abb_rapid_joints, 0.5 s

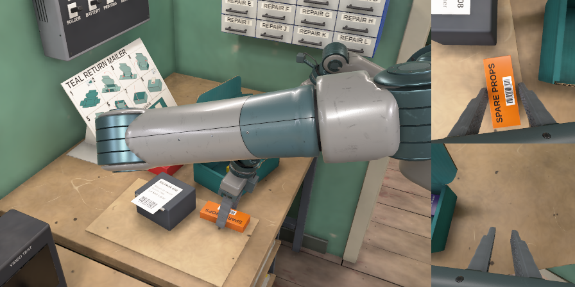R joints 28 33 -33 112 32 -93 31, 625 -238 103, 42 7 -91, 16 -99 0, 30. L joints 72 37 -114 120 47 -75 119, 476 185 24, 19 9 -98, 39 -92 0, 58. Torso joints 841. Base. Camera -111 738 794, 63 -54 -56, -65 -76 2
T_ROB_R: MoveAbsJ [28.0,32.6,-32.7,112.5,32.0,-93.0,31.2], vmax, fine, tool0;
T_ROB_R: g_MoveTo 29.6;
T_ROB_L: MoveAbsJ [72.3,36.9,-114.0,120.4,47.2,-75.0,119.1], vmax, fine, tool0;
T_ROB_L: g_MoveTo 58.5;
Set_torso [840.5];
Set_base [0.0,0.0,0.0];

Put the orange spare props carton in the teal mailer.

T_ROB_L: MoveAbsJ [72.3,37.2,-113.9,120.5,47.1,-74.5,119.0], vmax, fine, tool0;
T_ROB_L: g_MoveTo 38.5;
